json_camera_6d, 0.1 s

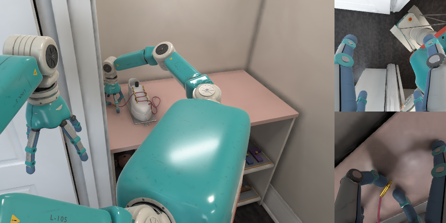R -278 -40 1366, -6 83 56, 89 -21 40, 17, tips 0 -16 112, 83 0 118, 0 15 111, -81 0 119. L -245 77 587, -4 82 57, 39 -51 77, 126, tips 0 73 123, 73 0 123, 0 -73 123, -73 0 123. Base. Camera 761, 5 -82 -57
{"right": {"position": [-0.278, -0.040, 1.366], "rotation": [-0.452, -0.522, 0.723, 0.890, -0.212, 0.403], "gripper": 0.017, "thumb": [0.000, -0.016, 0.112], "index": [0.083, 0.000, 0.118], "middle": [0.000, 0.015, 0.111], "ring": [-0.081, 0.000, 0.119]}, "left": {"position": [-0.245, 0.077, 0.587], "rotation": [-0.920, -0.251, 0.302, 0.391, -0.510, 0.766], "gripper": 0.126, "thumb": [0.000, 0.073, 0.123], "index": [0.073, 0.000, 0.123], "middle": [0.000, -0.073, 0.123], "ring": [-0.073, 0.000, 0.123]}, "base": [0.000, 0.000, 0.000]}

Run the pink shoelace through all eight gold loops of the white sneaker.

{"right": {"position": [-0.278, -0.039, 1.367], "rotation": [-0.455, -0.522, 0.721, 0.889, -0.216, 0.405], "gripper": 0.021, "thumb": [0.000, -0.017, 0.112], "index": [0.097, 0.000, 0.107], "middle": [0.000, 0.017, 0.111], "ring": [-0.095, 0.000, 0.110]}, "left": {"position": [-0.245, 0.077, 0.587], "rotation": [-0.920, -0.251, 0.302, 0.391, -0.510, 0.766], "gripper": 0.126, "thumb": [0.000, 0.073, 0.123], "index": [0.073, 0.000, 0.123], "middle": [0.000, -0.073, 0.123], "ring": [-0.073, 0.000, 0.123]}, "base": [0.000, 0.000, 0.000]}
